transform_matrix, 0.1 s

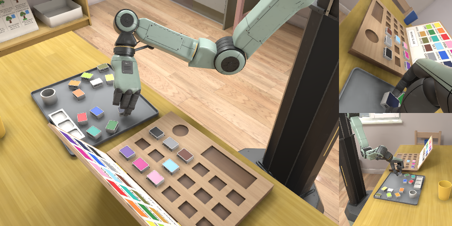R 616 -174 914, 27 -6 -96, 23 97 0, 12, tips 19 34 148, 21 78 150, 8 52 82, -13 49 74. Base. Camera 865 564 1607, -36 -64 -68, -87 49 0
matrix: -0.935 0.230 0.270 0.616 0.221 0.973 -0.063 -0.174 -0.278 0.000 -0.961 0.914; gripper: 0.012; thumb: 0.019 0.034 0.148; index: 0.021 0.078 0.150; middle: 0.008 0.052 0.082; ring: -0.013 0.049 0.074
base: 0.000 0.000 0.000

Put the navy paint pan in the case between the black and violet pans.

matrix: -0.892 0.371 0.258 0.617 0.357 0.929 -0.103 -0.158 -0.278 0.000 -0.961 0.927; gripper: 0.000; thumb: 0.020 0.041 0.147; index: 0.021 0.072 0.148; middle: 0.008 0.052 0.080; ring: -0.013 0.049 0.071
